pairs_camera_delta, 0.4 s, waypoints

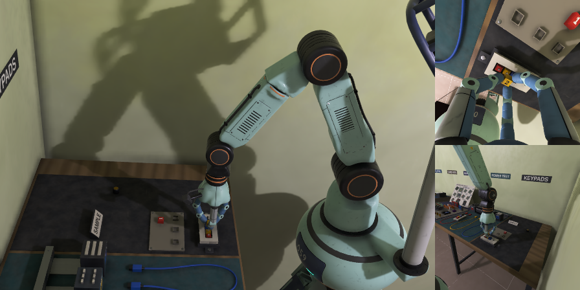R -21 219 1444, -11 83 55, -8 -56 83, 18, tips 0 -17 146, 15 9 146, -14 8 147. Base. Camera 1883, 11 -83 -55

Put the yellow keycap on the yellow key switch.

position x=+0 y=+3 z=+2 rotation rx=+0.1 ry=-0.1 rz=-0.2 grip=-15 thumb thumb_x=+0 thumb_y=+2 thumb_z=-1 index index_x=-3 index_y=-1 index_z=-1 middle middle_x=+4 middle_y=-2 middle_z=-2
